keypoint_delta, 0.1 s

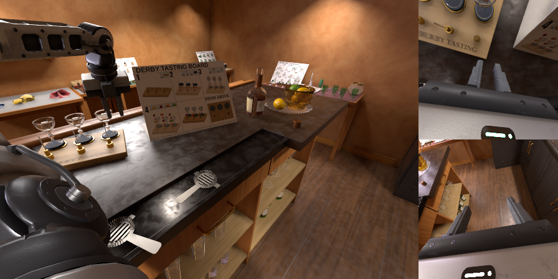R 519 135 66, 55 53 65, 76 0 -64, 76. L -294 216 545, -11 97 21, 87 0 49, 23. Base. Head 48 30. Camera 382, 0 50 87, 100 0 0

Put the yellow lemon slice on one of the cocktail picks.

R500500500 L537500464499500498501500495 E499500
